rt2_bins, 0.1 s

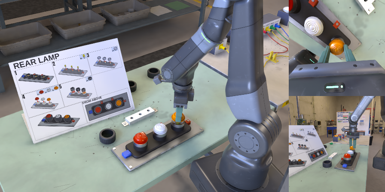R 347 85 947, 0 0 -100, 88 -48 0, 40. Base. Camera -429 561 1700, 74 -32 -60, -38 -92 2

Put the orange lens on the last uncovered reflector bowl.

0 128 127 127 128 128 128 176 128 128 128
